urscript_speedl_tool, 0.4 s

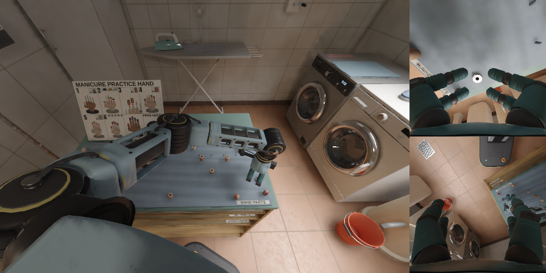R 345 176 53, 0 100 0, -88 0 48, 112, tips 19 -66 131, 19 66 131, -19 66 131, -19 -66 131. L 212 590 299, 0 100 0, 47 0 88, 27, tips 19 22 109, 19 -22 109, -19 -22 109, -19 22 109. Base. Head 29 49. Camera 631, 0 75 66, 100 0 0

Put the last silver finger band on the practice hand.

speedl(in_tool([0.000, 0.000, 0.000, 0.00, 0.00, 0.00]), a=5) # right
rq_move(0) # right
set_thumb([0.000, 0.000, 0.000]) # right
set_index([0.000, 0.000, 0.000]) # right
set_middle([0.000, 0.000, 0.000]) # right
set_ring([0.000, 0.000, 0.000]) # right
speedl(in_tool([0.003, 0.001, 0.059, 0.00, 0.00, 0.00]), a=5) # left
rq_move(193) # left
set_thumb([0.000, 0.000, 0.000]) # left
set_index([0.000, 0.000, 0.000]) # left
set_middle([0.000, 0.000, 0.000]) # left
set_ring([0.000, 0.000, 0.000]) # left
set_base([0.000, 0.000, 0.000])
set_head([0.00, 0.00])
